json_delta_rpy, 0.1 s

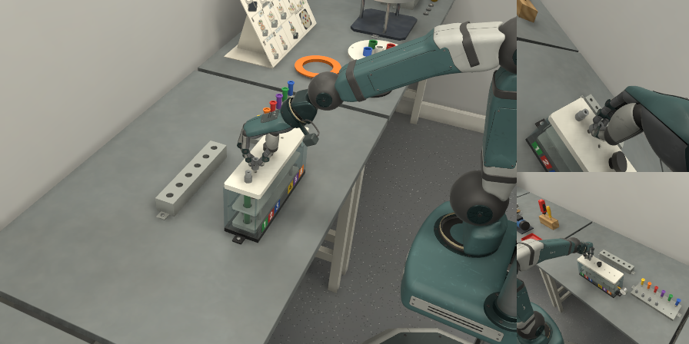R 518 130 180, 15 -1 -99, 94 31 13, 5, tips 14 35 124, 23 54 125, 6 57 125. Base. Camera 24 1015 938, 38 -69 -62, -87 -49 2

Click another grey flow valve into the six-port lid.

{"arm": {"position": {"x": 0.2, "y": 0.1, "z": -4.6}, "grip": 0.00}}
